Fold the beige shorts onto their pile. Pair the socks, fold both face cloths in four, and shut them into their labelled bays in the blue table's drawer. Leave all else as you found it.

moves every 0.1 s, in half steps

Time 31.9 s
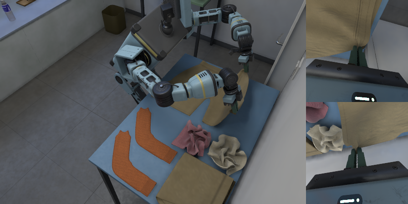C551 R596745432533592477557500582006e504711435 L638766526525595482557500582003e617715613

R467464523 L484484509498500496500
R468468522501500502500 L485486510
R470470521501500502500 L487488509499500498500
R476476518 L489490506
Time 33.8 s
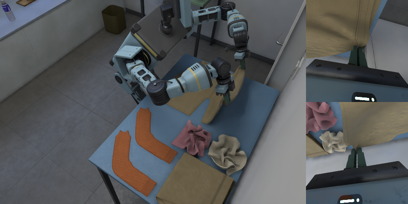C551 R585736441531593479557500582006e496707434 L632762529528594481557500582003e615713618

B458500500
B448501500
B441501501
B439501501
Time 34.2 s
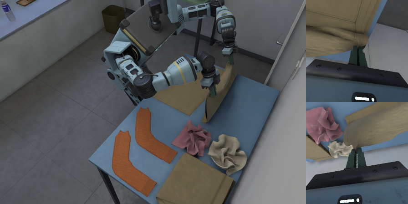C551 R570735451531593478557500582006e480707446 L617761540528594481557500582003e598713630

B440500500
B444500500
R501500497 B452500500
B464501500
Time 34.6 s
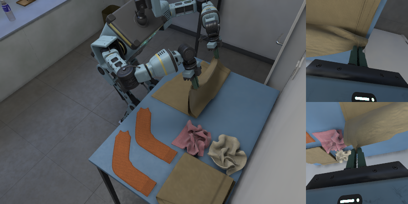C551 R547735467531592478557500582006e460707460 L594761556528594481557500582003e578713643

B477501500
hold
hold
R504504495501500502500
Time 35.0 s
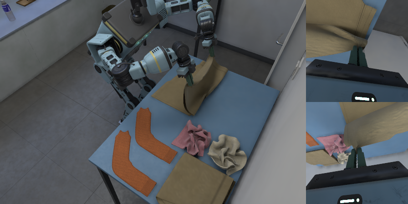C551 R542734471531592478557500582006e455707464 L589761560528594480557500582003e573713647

hold
hold
hold
hold
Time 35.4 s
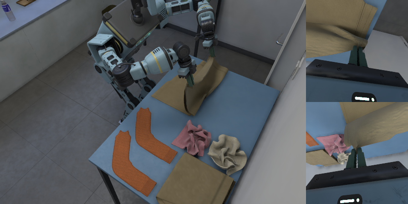C551 R543735470531593479557500582006e455707464 L590761559528594481557500582003e573713647

R500500500
hold
hold
hold
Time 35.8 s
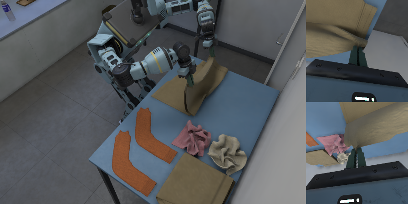C551 R543735470531593479557500582006e455707464 L590761559528594481557500582003e573713647

hold
hold
hold
hold
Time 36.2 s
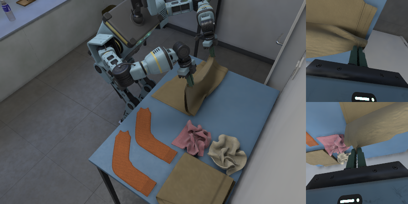C551 R543735470531593479557500582006e455707464 L590761559528594481557500582003e573713647

hold
R498500501
R492504507 L498502501
R482508512 L496504502499500498500
R471510518501500502500 L496508505498500496500
